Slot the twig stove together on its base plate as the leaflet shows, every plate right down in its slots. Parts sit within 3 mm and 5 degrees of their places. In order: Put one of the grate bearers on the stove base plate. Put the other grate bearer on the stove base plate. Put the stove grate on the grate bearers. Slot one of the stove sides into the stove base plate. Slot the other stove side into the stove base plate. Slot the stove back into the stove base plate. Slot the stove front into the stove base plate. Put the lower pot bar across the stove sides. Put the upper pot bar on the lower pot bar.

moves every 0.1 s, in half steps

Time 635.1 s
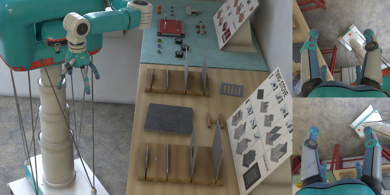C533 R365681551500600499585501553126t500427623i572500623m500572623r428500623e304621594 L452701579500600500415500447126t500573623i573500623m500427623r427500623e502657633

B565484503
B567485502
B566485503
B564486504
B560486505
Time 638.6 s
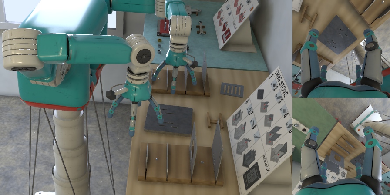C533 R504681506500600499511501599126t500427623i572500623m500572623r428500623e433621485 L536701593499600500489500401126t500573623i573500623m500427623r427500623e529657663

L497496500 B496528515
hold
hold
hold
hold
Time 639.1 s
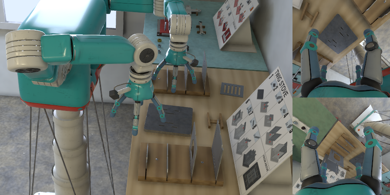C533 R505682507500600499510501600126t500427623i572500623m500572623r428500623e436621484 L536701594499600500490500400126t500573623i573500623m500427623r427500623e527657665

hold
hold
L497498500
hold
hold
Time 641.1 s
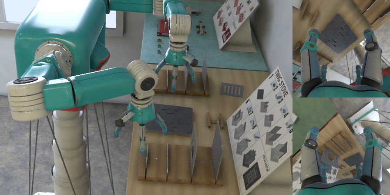C533 R508697507504599514490486598126t500427623i572500623m500572623r428500623e438645471 L536701594499600500490500400126t500573623i573500623m500427623r427500623e527657665

R524534544503472498500e552548490
R524530551500470500500e561540496
R522528555497468500500e566532503
R523522557496466498500e563522506
R521518557493466497500e565512513
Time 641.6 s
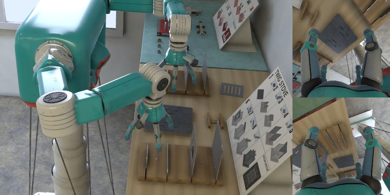C533 R515706521500599513460488591126t500427623i572500623m500572623r428500623e455655471 L536701594499600500490500400126t500573623i573500623m500427623r427500623e527657665

R518514553492468499500e566506517
R515510548492470499500e561502520
R510506542490474497500e551496520
R508504536490476497500e543490519
R506500530490480497500e537490518
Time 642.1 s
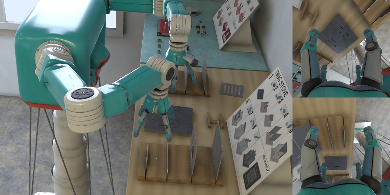C533 R519709533499600504438496578126t500427623i572500623m500572623r428500623e470655476 L536701594499600500490500400126t500573623i573500623m500427623r427500623e527657665

R503500522492484499500e532494517
R503500515494490499500e519494509
R500500507497494500500
hold
R498496501
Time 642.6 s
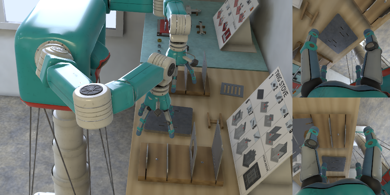C533 R520709535500600500432500574126t500427623i572500623m500572623r428500623e475654478 L536701594499600500490500400126t500573623i573500623m500427623r427500623e527657665

hold
hold
hold
R497498500
hold
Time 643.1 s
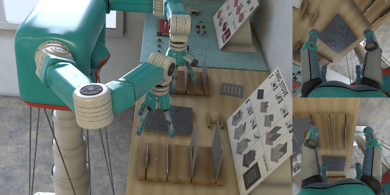C533 R520709535500600500433499574126t500427623i572500623m500572623r428500623e475654478 L536701594499600500490500400126t500573623i573500623m500427623r427500623e527657665

R494496499
hold
hold
hold
R490514503499500498500t500503500i497500500m500497500r503500500 L495502513500504500500t500497500i496500500m500504500r504500500
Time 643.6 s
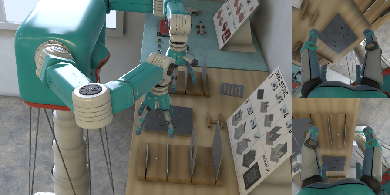C533 R519709535500600500433500574126t500427623i572500623m500572623r428500623e475654478 L536701594499600500490500400126t500573623i573500623m500427623r427500623e527657665

R479536505t500512500i489500500m500489500r511500500 L491508529500508500500t500488500i488500500m500512500r512500500
R477558506i488500500m500488500r512500500 L490512544500512500500t500488500i488500500m500512500r512500500
R482568506t500510499i489500499m500489499r511500499 L488516553500514500500t500490500i489500500m500511500r511500500
R488562504t500507499i490500499m500490499r510500499 L486520559500516500500t500493500i489500500m500511500r511500500
R491548501t500506500i489500500m500489500r511500500 L483522566500518500500t500494500i489500500m500511500r511500500
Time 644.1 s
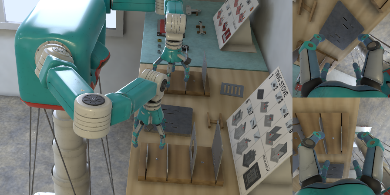C533 R515725536500600500433500574100t500443623i556500623m500556623r444500623e475660477 L533706608500600500477499403099t500557624i556500624m500444624r444500624e529660678

R496526501t500505500i488500500m500488500r512500500 L483522569500518500500t500495500i489500500m500511500r511500500
Rt500505500i488500500m500488500r512500500 L483522569500518500500t500495500i489500500m500511500r511500500
Rt500507500i488500500m500488500r512500500 L483522566500518500500t500493500i489500500m500511500r511500500
Rt500508500i488500500m500488500r512500500 L484522568503518500500t500492500i488500500m500512500r512500500
Rt500509500i488500500m500488500r512500500 L484520568503518500500t500491500i488500500m500512500r512500500
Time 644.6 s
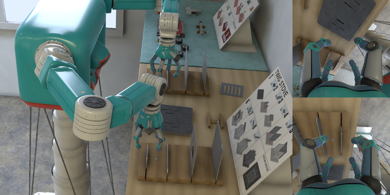C533 R515727536500600500433500574073t500452623i539500623m500539623r461500623e475662477 L529713626500600500461500408073t500548624i540500624m500460624r460500624e529665697

R497498500t500509500i488500500m500488500r512500500 L484522568500518500500t500491500i488500500m500512500r512500500
Rt500511500i495500500m500495500r505500500 L483522566500518500500t500490500i494500500m500506500r506500500
Rt500512500i495500500m500495500r505500500 L484522568500518500500t500488500i494500500m500506500r506500500
Rt500512500 L484520568500516500500i498500499m500502499r502500499
Rt500506499i488500497m500488497r512500497 L484522568501518502500t500492498i486500496m500514496r514500496
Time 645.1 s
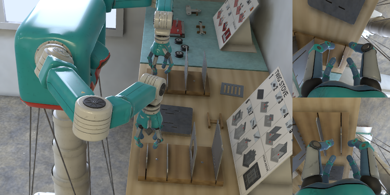C533 R515728536500600500433500574047t500469623i530500623m500530623r470500623e475662477 L525720645500600499446500416049t500533624i530500623m500470623r470500623e523668715

Rt500502500i499500500m500499500r501500500 L483522566501518502500t500496500i499500500m500501500r501500500
Rt500505499i492500498m500492498r508500498 L483522566500518500500t500493498i491500498m500509498r509500498
Rt500502500i504500501m500504501r496500501 L484522568502518499500t500499500i505500501m500495501r495500501
L484520568502518499500i504500501m500496501r496500501
Rt500499501 L484520563500516500500
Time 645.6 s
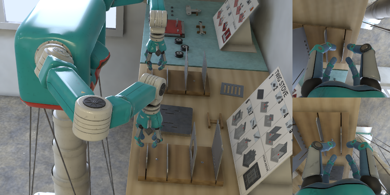C533 R515728536500600500433500574042t500472623i527500623m500527623r473500623e475662477 L521726663500600500432500426042t500528623i527500623m500473623r473500623e513669733

L485518555500514500500
L488514545500512500500
L493510535500510500500
L495504521
hold
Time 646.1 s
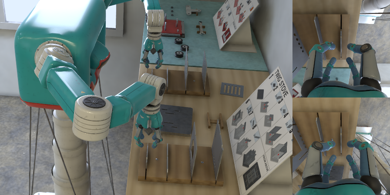C533 R515727536500600500433500574044t500471623i528500623m500528623r472500623e475662477 L518730672500600500426500432044t500529623i528500623m500472623r471500623e504669743

hold
hold
hold
hold
hold
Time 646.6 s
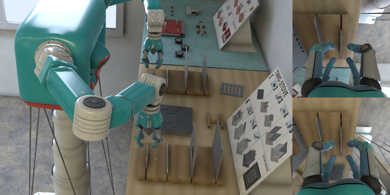C533 R515728536500600500433500574044t500471623i528500623m500528623r472500623e475662477 L518730672500600500426500432044t500529623i529500623m500472623r471500623e504669743

R500496500 L499496498
R501496502
L497496500
hold
hold
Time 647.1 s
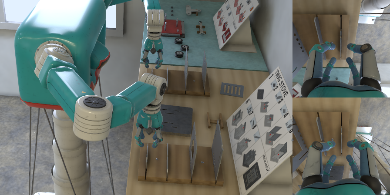C533 R515727537500600500433500574044t500471623i528500623m500528623r472500623e475662477 L518729672500600500426500432044t500529623i529500623m500472623r471500623e504669743

hold
L500524503t500496501i495500500m500505500r505500500
L501552504500502500500
L500562503t500496500i495500500m500505500r505500500
L498558501t500494500i495500500m500505500r505500500
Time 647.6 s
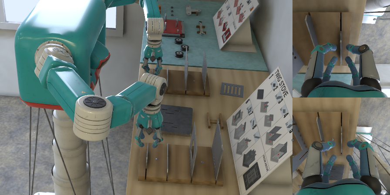C533 R515727537500600500433500574044t500471623i528500623m500528623r472500623e475662477 L518740672500600500426500433035t500525623i524500623m500476623r476500623e504674743

L498534501t500494500i495500500m500505500r505500500
L497510500i495500500m500505500r505500500
Lt500495500i495500500m500505500r505500500
Lt500494500i495500500m500505500r505500500
Li495500500m500505500r505500500
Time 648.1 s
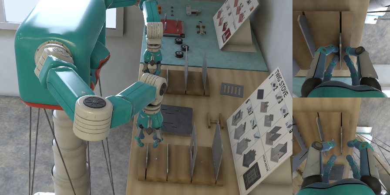C533 R515727536500600500433500574044t500471623i528500623m500528623r472500623e475662477 L518743672500600500426500433020t500516623i517500623m500483623r483500623e503677742

Lt500494500i494500500m500506500r506500500
Lt500494500i494500500m500506500r506500500
Lt500494500i494500500m500506500r506500500
Lt500494500i494500500m500506500r506500500
Lt500494499i494500499m500506499r506500499
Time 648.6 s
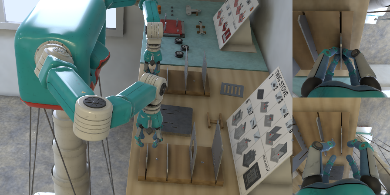C533 R515727536500600500433500574044t500471623i528500623m500528623r472500623e475662477 L518743672500600500426500433006t500509624i511500624m500489624r490500624e504677742

Lt500500499i499500499m500501499r506500499
Lt500494497i491500496m500509496r508500496
Lt500487492i481500488m500519488r518500489
Lt500480487i472500480m500528480r526500480
Lt500479486i471500478m500529478r527500478
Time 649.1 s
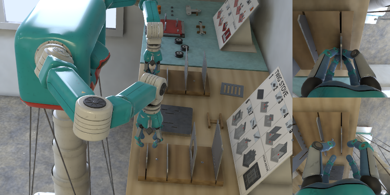C533 R515727536500600500433500574044t500471623i528500623m500528623r472500623e475662477 L518743672500600500426500433001t500507623i508500623m500492623r493500623e503677742

Lt500480486i473500479m500527479
hold
Lr526500480
L498492501
L498472501
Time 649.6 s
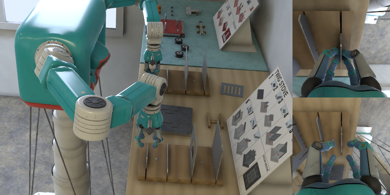C533 R515727537500600500433500574044t500471623i528500623m500528623r472500623e475662477 L518742673500600500426500433001t500507623i508500623m500492623r493500623e503677742

L499452498500498500500
L502450489500486500500
L507460478498474501500
L514476454497460502500
L519490430495450503500
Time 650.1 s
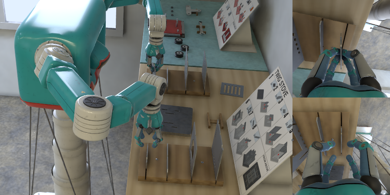C533 R515727537500600500433501574044t500471623i528500623m500528623r472500623e475662477 L521733665499600498444498417001t500507623i508500623m500492623r493500623e507674739

L523496415495444503500e555520429
L526496408495440503500e553518423
L526496405495438503500e547524420
L526496408495438503500
L526496408495436503500
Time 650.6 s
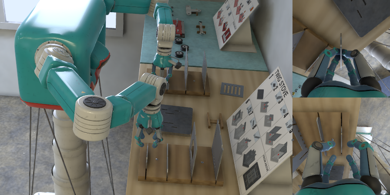C533 R515727536500600500433501574044t500471623i528500623m500528623r472500623e475662477 L528733640497600493497493400001t500507623i508500623m500492623r493500623e521680718

L526494408495436506500
L526494405495438506500
L526496408495440506500
L524498417496444508500
L520500427497450507500
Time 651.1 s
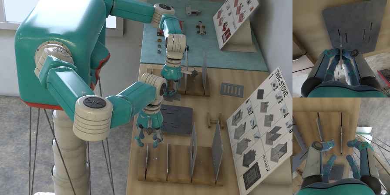C533 R515727536500600500433500574044t500471623i528500623m500528623r472500623e475662477 L535733616495599488551492415001t500507623i508500623m500492623r493500623e527684696

L512514452498466504500
L505528477498484501500
L501522494
hold
L497498500
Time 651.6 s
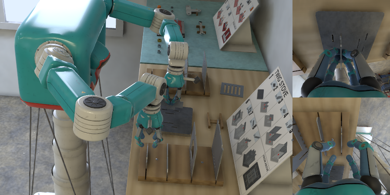C533 R515727536500600500433500574044t500471623i528500623m500528623r472500623e475662477 L537737611495599486561492421001t500507623i508500623m500492623r493500623e526687689

hold
hold
hold
hold
L498500501
L498504501
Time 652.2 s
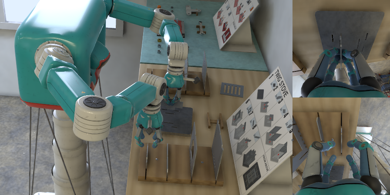C533 R515727536500600500433500574044t500471623i528500623m500528623r472500623e475662477 L537738611495599486561492421001t500507623i508500623m500492623r493500623e526687689

L497508500502500499500
L496508498
L499508498502500499500
L499508498
L497508500503500500500
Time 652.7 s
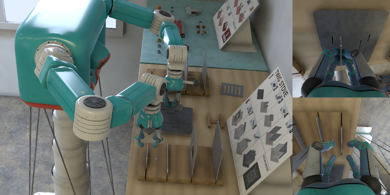C533 R515727536500600500433500574044t500471623i528500623m500528623r472500623e475662477 L536741610496599488561493421001t500507623i508500623m500492623r493500623e526688688

L497508500
L497506500i473501480m501527480r526501479
L498504501
L498502504
L499500506
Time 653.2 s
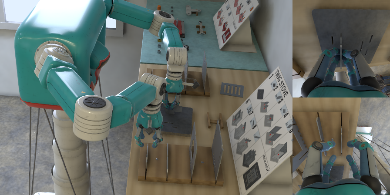C533 R515727536500600500433500574044t500471623i528500623m500528623r472500623e475662477 L536743611496599489561494421001t500507623i508500623m500492623r493500623e526689688

L501500504
L500500503506500498500
L499502498513500498500
L498506494516500498500
L498508494513500498500
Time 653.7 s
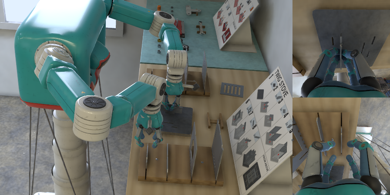C533 R515727536500600500433500574044t500471623i528500623m500528623r472500623e475662477 L536744610497600497561499421001t500507623i508500623m500492623r493500623e526688684

L497510495513500498500
L498504497510500497500
L498500497
hold
Li473501480m501527480r526501479
Li473501480m501527480r526501479
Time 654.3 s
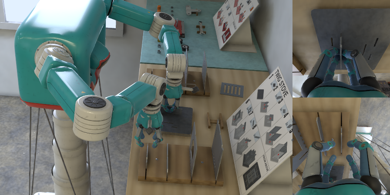C533 R515727536500600500433500574044t500471623i528500623m500528623r472500623e475662477 L536746609498600502561503421001t500507623i508500623m500492623r493500623e526687679

R498504501t500506500i496500500m500496500r504500500 Lt500488493i483501489m500517489r517501489
R498518501 L498498501t500498499i497500499m500503499r503500499
R500536500t500506500i496500500m500496500r504500500 L498496501t500501500i501500500m500499500r499500500
R501550502t500506500i496500500m500496500r504500500 Lt500502500i502500500m500498500r498500500
R500554503502500499500t500506500i496500500m500496500r504500500 Lt500503499i503500499m500497499r497500499
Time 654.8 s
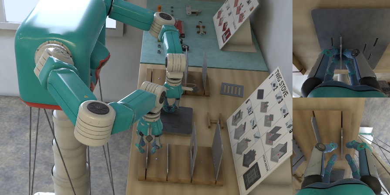C533 R515737537500600500432500574031t500479623i524500623m500524623r476500623e476667478 L536745609498600502561503421006t500509623i510500624m500490624r491500623e526687680

R498548501t500506500i496500500m500496500r504500500 Lt500506499i506500499m500494499r494500499
R497534500t500506500i495500500m500495500r505500500e504512502 Lt500516499i516500499m500485499r484500499
R498514501t500506500i495500500m500495500r505500500e504502502 L497494500t500519500i519500500m500481500r480500500
Rt500506500i495500500m500495500r505500500 L498490501t500514501i514500501m500486501r485500501
Rt500506500i495500500m500495500r505500500 L498486501r492500501
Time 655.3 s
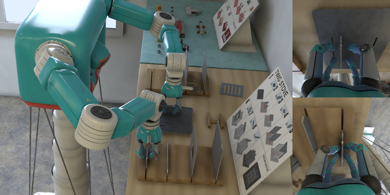C533 R515743537501600500432500574016t500488624i517500623m500517623r483500623e477670478 L536744609498600502561503421042t500528623i528500623m500473623r472500623e526687680

Rt500506500i495500500m500495500r505500500 L497484500t500501500i502500500
Rt500506500i495500500m500495500r505500500 L499478498
Rt500506500i495500500m500495500r505500500 L500476500
Rt500501499i495500500m500495500r505500500 L498472501
Ri500500499m500500499r505500500 L497470500
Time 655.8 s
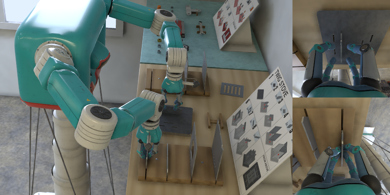C533 R515743537501600500432500574006t500493624i513500624m500513624r489500623e477670478 L536739609498600502561503421043t500528623i529500623m500471623r471500623e527684680

Ri500500499m500500499r505500500 L497472500
Rr506500499 L497476500
Rr506500500 L498480501
Rt500506497i492500496m500492496r509500495 L500486500
Rt500514492i481500489m500481489r519500487
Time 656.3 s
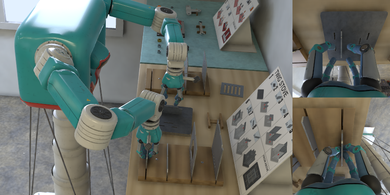C533 R515743537501600500432500574005t500493623i512500622m500512622r493500624e477670478 L536734609498600502561503421043t500528623i529500623m500471623r471500623e528681680

Rt500520486i473500481m500473481r527500477 L497496500
Rr527500478
Rt500519486i477500483m500476483
R500488500i477500484r526500479 L500494510
R499468498m500477484 L498484531
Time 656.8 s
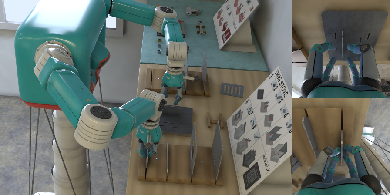C533 R515742537500600500432500574002t500494623i509500621m500509621r494500623e477670478 L536733611498600502561503421043t500528623i529500623m500471623r471500623e528681681

R500446503500492500500 L496472557
R503428510502472499500 L495462579
R505428521503454498500 L496456594499500498500
R511446536504444499500 L495452599
R518468556504442499500 L495452599
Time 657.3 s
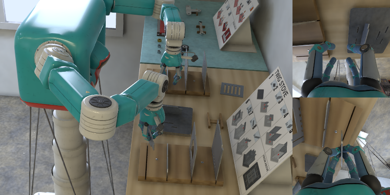C533 R517726543501600503411499546002t500494622i509500621m500509621r494500623e479663479 L535723634499600501561502421043t500528623i529500623m500471623r471500623e527676702

R528490574505442497500 L496452598500500500500
R533504584505442497500 L496452601
R533510587504442495500e569522559 L493452601498500501500
R531508588505442494500e564516563 L495452599
R531508588505442494500 L495452599500500500500
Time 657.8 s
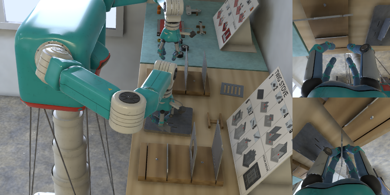C533 R527728566501600508400502492002t500494622i509500621m500509621r494500623e496668494 L534710661499600500561501421043t500528623i529500623m500471623r471500623e517668728

R533510587505442494500 L495456589
R533510587504442492500 L496464574500500500500
R530510584504446492500t500519486i478499485m499478484r526499478 L495474552
R527508576505452494500 L496486525
R521514557504462495500
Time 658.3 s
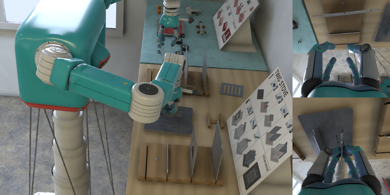C533 R535732589501599512417507445002t500494622i509500621m500509621r494500623e509673513 L534704676499600500561500421043t500528623i529500623m500471623r471500623e506662741

R510528532502478496500
R505530514500490497500i478499485m499478485r527499478
R500516503
hold
hold
hold
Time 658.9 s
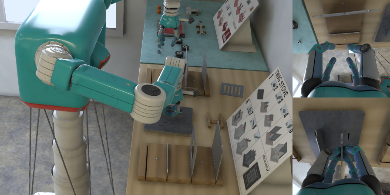C533 R536737591502599512421509439002t500494622i509500621m500509621r494500623e510676517 L534704676499600500561501421043t500528623i529500623m500471623r471500623e506662741

R498496501i478499485m499478485r527499478
Ri478499485m499478485r527499478
Rt499520485i478499485m499478485r527499478
Ri478499485m498478485r527499478
Ri478499486m498478485r527499478
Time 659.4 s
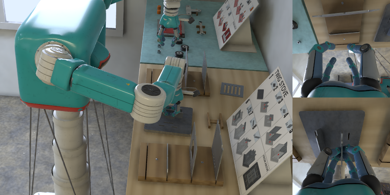C533 R536737591502599512421509439002t500494622i509500621m500509621r494500623e511676517 L534704676499600500561501421043t500528623i529500623m500471623r471500623e506662741

Rt499520485i478499486m498478485r527499478
R498498501t499520485i479499486m498478485r527499478
R497502502t499520485i479499485m498478485r527499478
R497508502t499520485i479499485m498478485r527499478
R495508503t499520485i479499485m498478485r527499478
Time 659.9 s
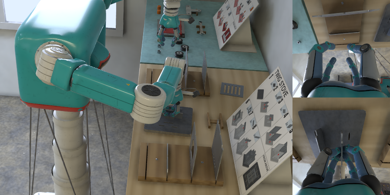C533 R536738592502599512421509439002t500494622i509500622m500509621r494500623e511677518 L534704676499600500561501421043t500528623i529500623m500471623r471500623e506662741

R495508503t499520485i479499486m498478486r527499478
R497508502499500498500t499520485i479499486m498478486r527499478
R497508502t499520485i479498486m498478486r527499478
R497508502t499520485i479498486m498478485r527499478
R497508502498500501500t499520485i479498486m498478485r527499478
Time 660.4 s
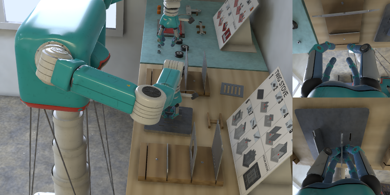C533 R536741593502599511421509439002t500494622i509500622m500509622r494500623e511679519 L534704676499600500561501421043t500528623i529500623m500471623r471500623e506662741

R497506502t499520485i479498486m498478485r527499478
R498506501t499520485i479498486m498478485r527498478
R499502498t499520485i479498486m498479485r527498478
R498500494t499520485i479498486m498479485r527498478
Rt499520485i479498486m498479485r527498478
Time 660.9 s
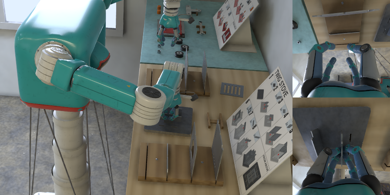C533 R536742592502599511421508439001t500494622i509500622m500509622r494500623e511680519 L534704676499600500561501421043t500528623i529500623m500471623r471500623e506662741

R498500497496500501500t499520485i479498486m497479486r527498478
R500502503488500501500t499520485i479498486m497479486r527498478
R500504507484500502500t499520484i479498486m497479485r527498477
R500508507486500500500t499520484i479498486m497479485r527498477
R499506506488500501500t499520484i479498486m497479485r527498477
